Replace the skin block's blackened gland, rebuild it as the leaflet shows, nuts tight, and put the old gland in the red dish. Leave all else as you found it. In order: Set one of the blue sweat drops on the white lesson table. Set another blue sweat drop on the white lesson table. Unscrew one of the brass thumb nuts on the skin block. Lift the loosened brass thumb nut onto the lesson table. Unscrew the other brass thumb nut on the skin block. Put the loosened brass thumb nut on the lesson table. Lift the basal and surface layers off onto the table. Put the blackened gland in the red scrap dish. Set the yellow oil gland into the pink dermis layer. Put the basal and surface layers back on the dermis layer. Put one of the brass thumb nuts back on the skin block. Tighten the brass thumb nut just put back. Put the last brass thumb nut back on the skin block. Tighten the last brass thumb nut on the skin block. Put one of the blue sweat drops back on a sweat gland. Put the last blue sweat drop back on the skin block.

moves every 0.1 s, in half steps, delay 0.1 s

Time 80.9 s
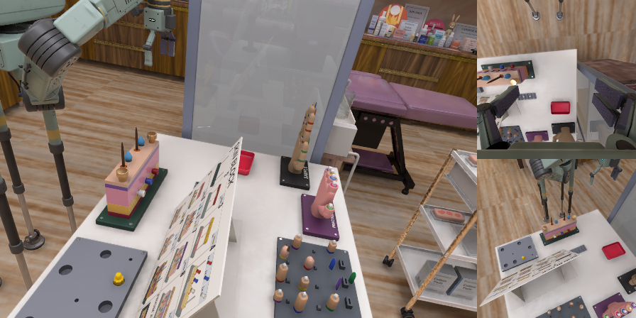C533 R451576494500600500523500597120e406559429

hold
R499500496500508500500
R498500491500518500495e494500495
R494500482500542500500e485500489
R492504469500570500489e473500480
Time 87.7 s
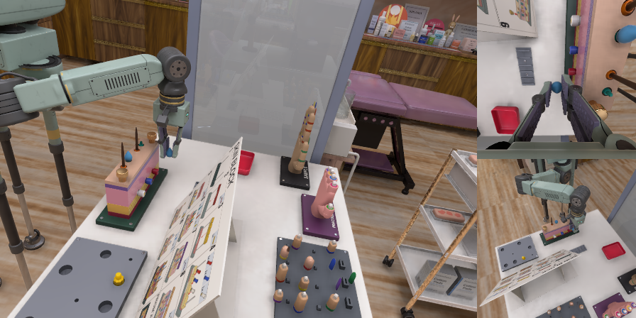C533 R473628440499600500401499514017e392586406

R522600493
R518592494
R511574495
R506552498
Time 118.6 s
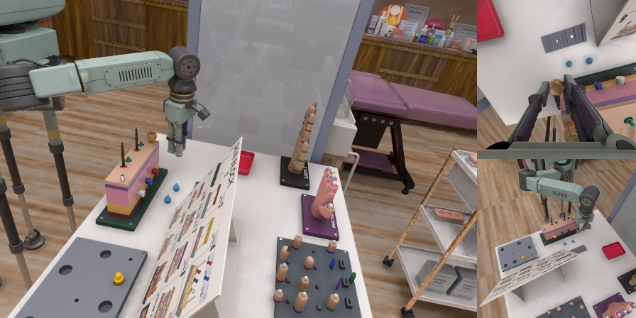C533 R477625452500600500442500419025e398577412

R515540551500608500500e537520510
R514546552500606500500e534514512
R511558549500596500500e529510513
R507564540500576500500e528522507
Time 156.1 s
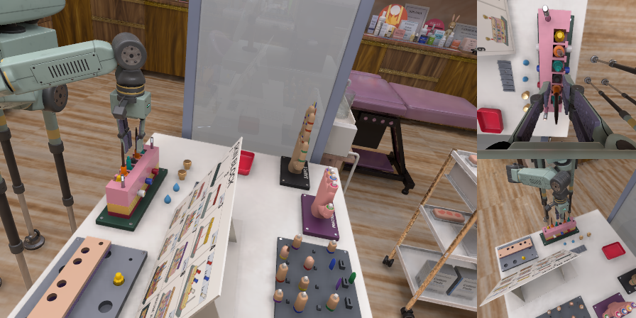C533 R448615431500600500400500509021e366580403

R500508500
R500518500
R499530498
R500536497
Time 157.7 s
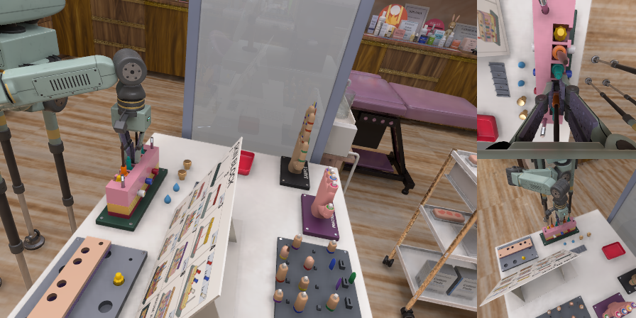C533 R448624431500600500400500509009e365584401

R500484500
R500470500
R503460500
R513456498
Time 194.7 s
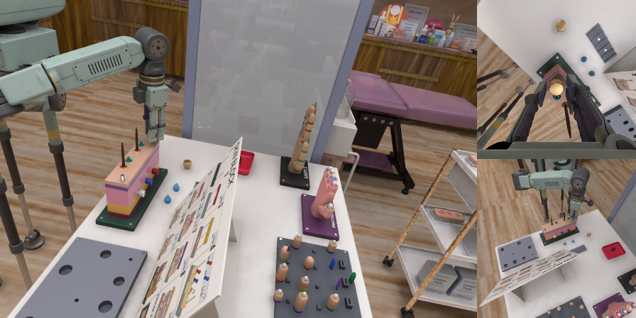C533 R456615451500600500581500441034e383581405

R500500500500380500500e500500500
R500500500500380500500e500502500
R500498500500378500500e499502498
R500498500500380500500e498494501
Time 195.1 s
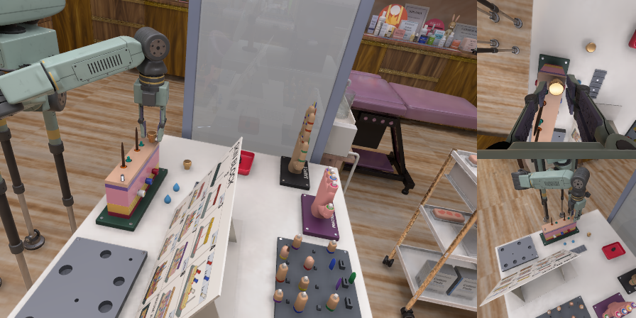C533 R456615451500600500597500525034e383581405

R500500500500378500500e502502499
R500500500500380500500e502504499
R500500500500380500500e498496501
R500500500500378500500e504506499
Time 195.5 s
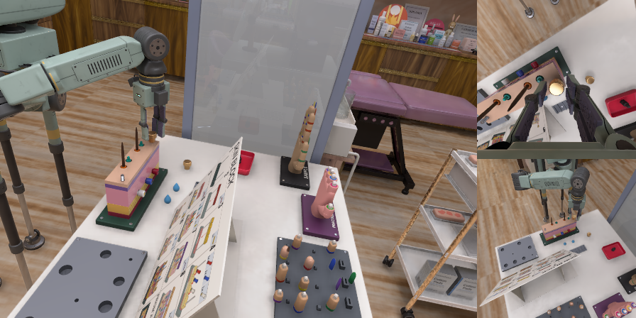C533 R456615451500600500540500592034e383581405

R500500500500380500500e514526495
R502502499500388500488e508514497
R500500500500430500500
hold
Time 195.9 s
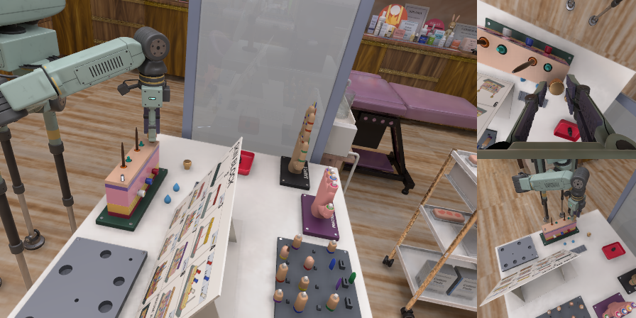C533 R456615451500600500467500594034e385584404

hold
R500500500500500500500
hold
hold
hold
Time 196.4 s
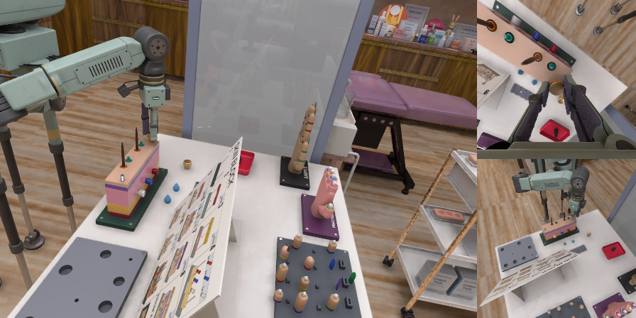C533 R456615451500600500455500589025e385584404

R500502500500534500500e489480505
R500502500500568500500
R500502500500592500500
R500500500500604500500e475448516
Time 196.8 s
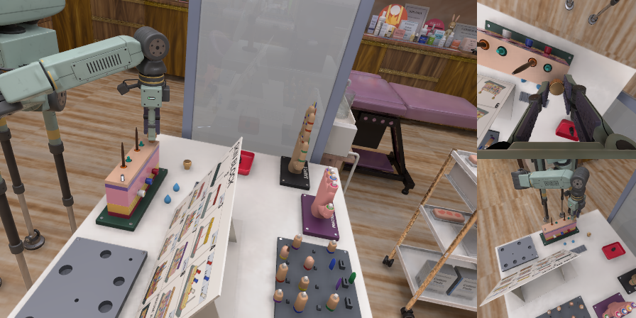C533 R456615451500600500486500599025e383581405

R500500500500610500500
R500502500500610500500e490476510
R500502500500610500500e504506499
R502502499500610500500e504504499
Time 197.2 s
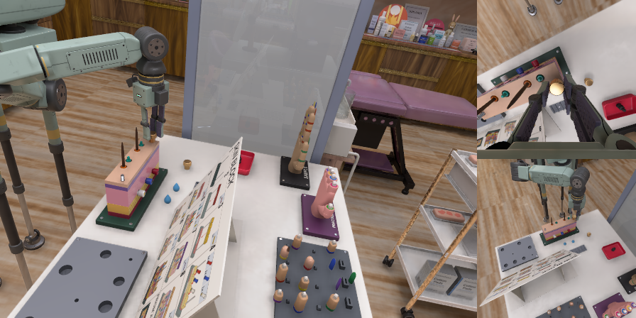C533 R456615451500600500570500571025e379573408

R502502499500610500500e503500500
R502502499500612500500e505508496
R502502499500612500500e503502500
R502502499500612500500e500498503
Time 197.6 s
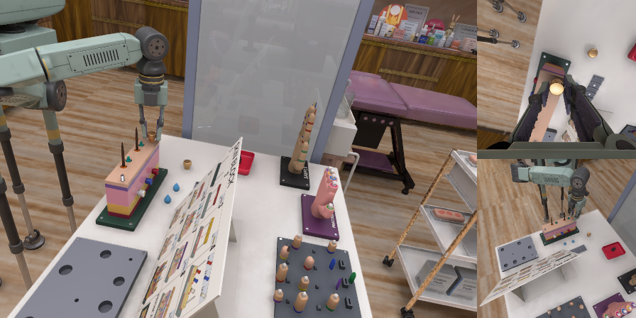C533 R456615451500600500600500497025e379573407

R502500499500610500500e500500500
R502500499500612500500e502502499
R502500499500612500500e502502499
R502500499500608500500e502502499
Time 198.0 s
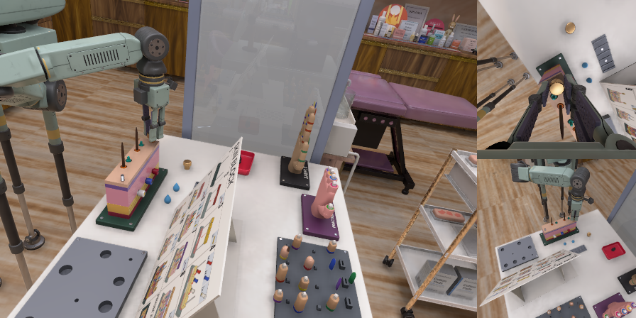C533 R456615451500600500566500425025e379573408

R502500499500610500500e497494502
R502500499500610500500e498498501
R502500499500612500500e503508498
R502500499500612500500e502502499
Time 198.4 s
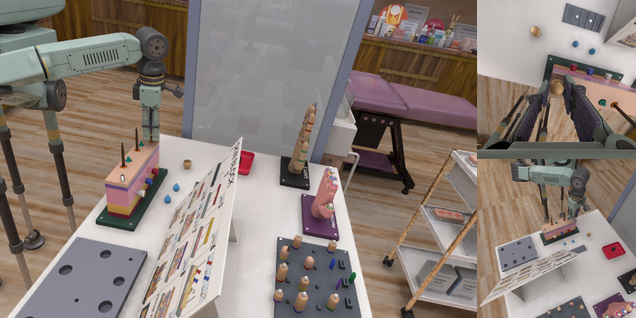C533 R456615451500600500490500400025e379573408

R502500499500610500500e502502499
R502500499500612500500e497494502
R500500500500610500500e498496501
R500500500500610500500e503506498
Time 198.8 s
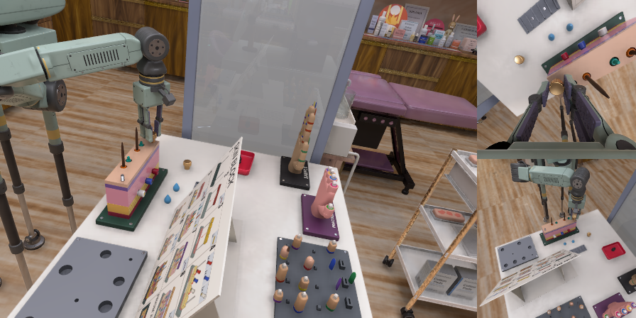C533 R456615451500600500421500439025e379572408

R500500500500596500500e500500500
R500500500500570500510e498498501
R500500500500526500509
R500500500500476500500
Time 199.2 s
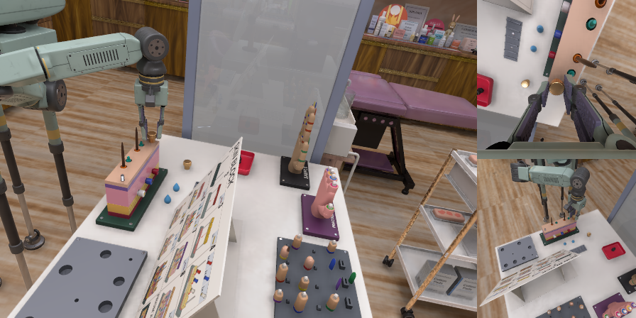C533 R456615451500600500401500484032e379573407

R500500500500428500500e521538487
R500500500500394500500
R502502499498382501500e520534490
R500502500498380501500e508512497
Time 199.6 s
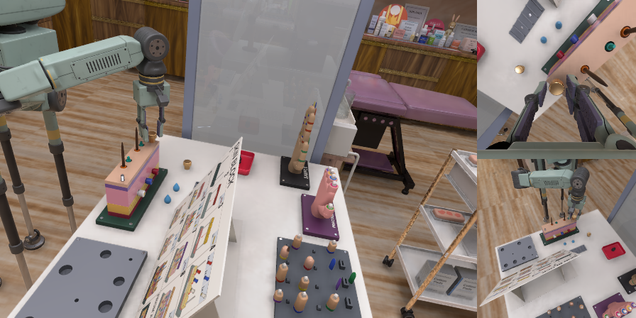C533 R456615451500600501425501434034e382580405

R498500501500378500500e502502499
R500500500500376500500e499500498
R500500500500380500500e502502499
R500500500500378500500e500500500
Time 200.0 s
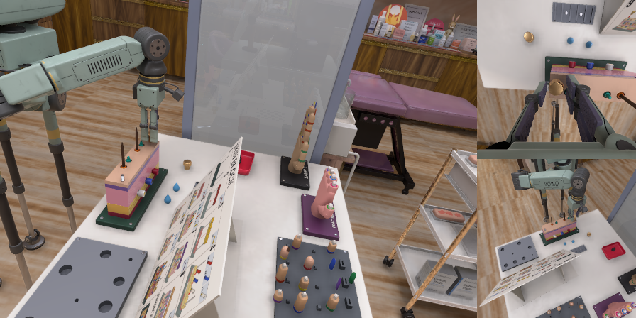C533 R456615451500600500516500401034e383581405

R500500500500380500500e497494502
R500500500500378500500e500502500
R500500500500378500500e500502500
R500500500500380500500e498496501
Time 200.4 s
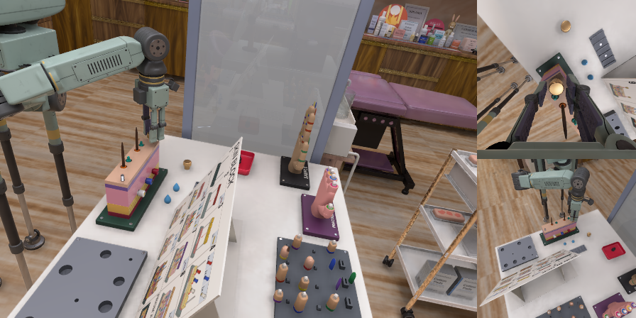C533 R456615451500600500587500450034e383581405

R500500500500378500500e500498500
R500500500500378500500e500498500
R500500500500380500500e500502500
R500500500500378500500e502504499
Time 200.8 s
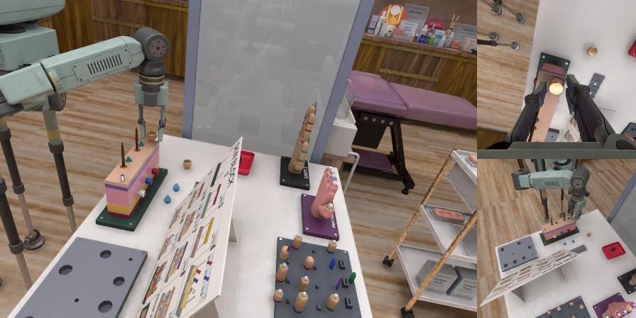C533 R456615451500600500597500526034e383581405

R500500500500380500500e501498502
R500500500500380500500e497492502
R500500500500378500500e503502500
R500500500500380500500e502502499
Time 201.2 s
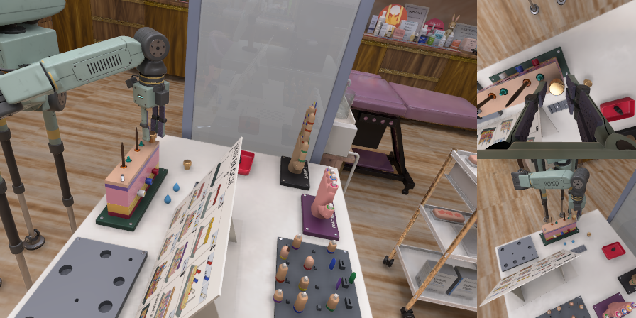C533 R456615451500600500530500595034e383581405

R500500500500378500500e508514497
R500500500500390500488
R500500500500430500500
hold
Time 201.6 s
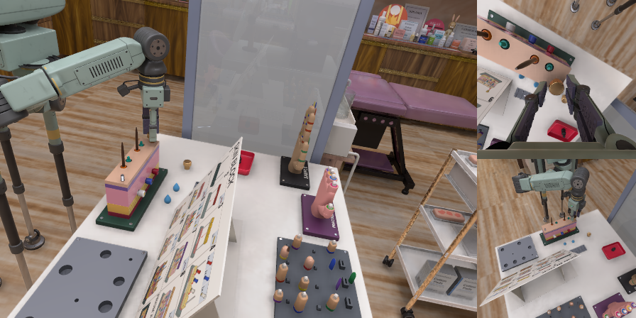C533 R456615451500600500457500590030e386586404

hold
R500500500500500500500
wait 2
R500500500500534500500
R500500500500568500500e480464507
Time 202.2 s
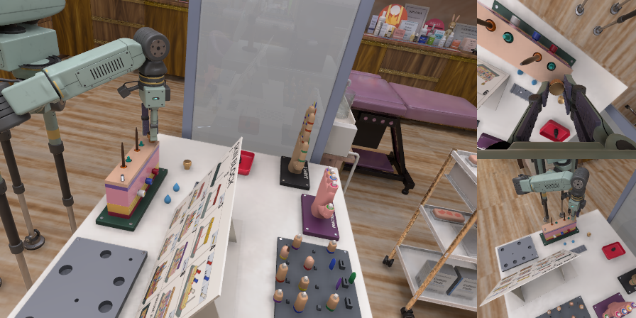C533 R456615451500600500458500591025e385585404

R500500500500590500500
R500500500500604500500
R500500500498610501500
R500500500498612501500e483462515
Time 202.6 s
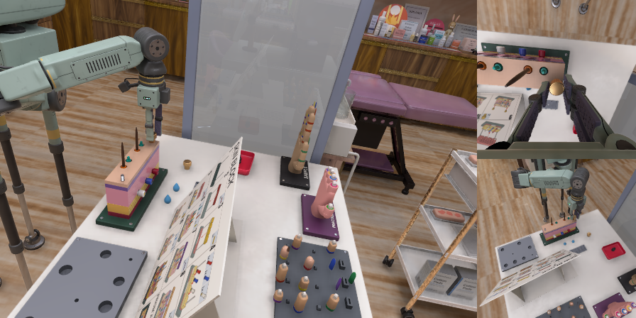C533 R456615451500600500526500597025e380576406

R500500500500610500500e487476509
R500500500500612500500e497494502
R500500500500612500500e500494503
R500500500500610500500e498498501
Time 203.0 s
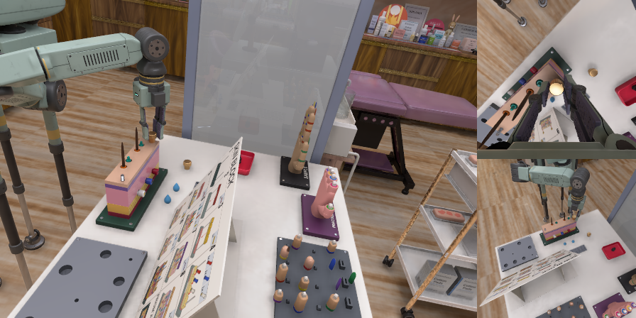C533 R456615451500600500588500547025e379573408

R500500500500612500500e503506498
R502500499500610500500e502502499
R500500500500610500500e500496503
R500500500500612500500e501498502
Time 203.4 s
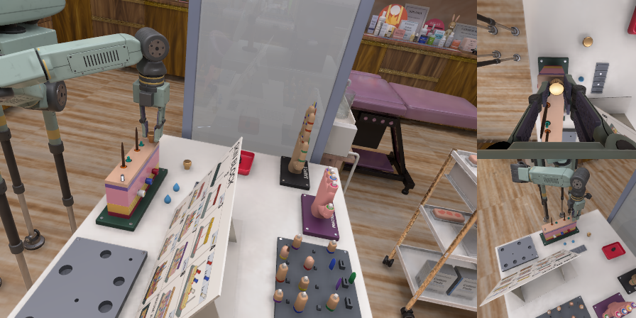C533 R456615451500600500597500477025e379573407

R502500499500614500500e503500500
R502500499500610500500e503502500
R502500499500610500500e503502500
R502500499500612500500e503500500
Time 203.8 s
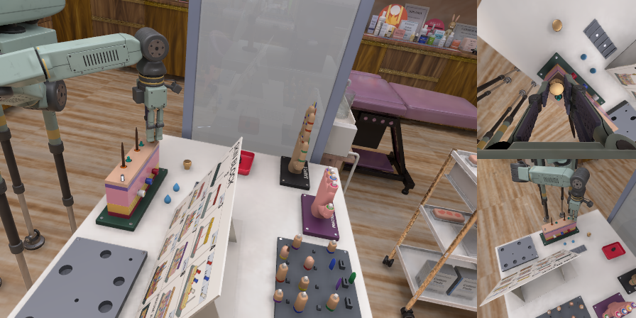C533 R456615451500600500540500409025e379573408

R502500499500610500500e502502499
R502500499500612500500e502502499
R502500499500614500500e498492504
R502500499500612500500e501498502
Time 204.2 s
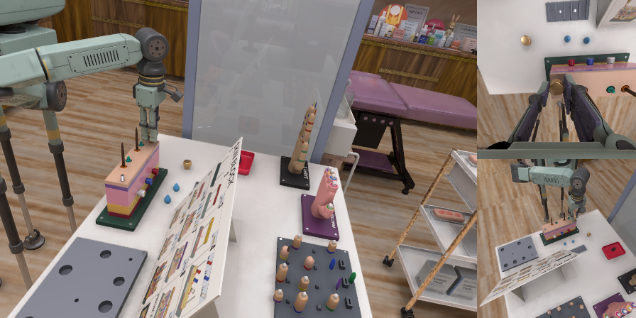C533 R456615451500600500460500408025e379572408

R502500499500610500500e503508498
R502500499500608500500e500500500
R500500500500592500500e500500500
R500500500500572500509e503504498
